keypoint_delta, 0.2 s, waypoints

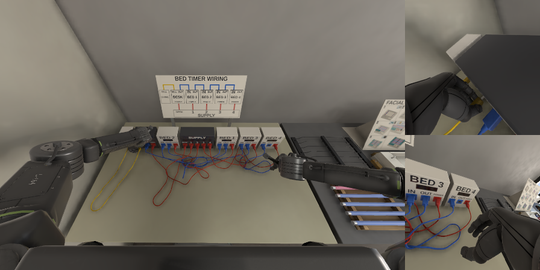R 330 571 289, -10 99 10, 71 0 71, 27, tips 12 20 104, 17 59 105, 4 59 105, -11 59 103, -23 61 92. L -368 658 448, 3 99 14, 98 0 -18, 8, tips 15 -31 104, 17 -52 105, 4 -50 105, -10 -45 101, -23 -47 92. Base. Head 0 50. Camera 704, 0 77 64, 100 0 0

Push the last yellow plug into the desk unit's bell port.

R499500500498500498504500504t500499500i500500500m500500500r500500500l500500500 L501500511491500501507499498t504464478i500523490m500512495r501503499l500501500 B500500500 E500500
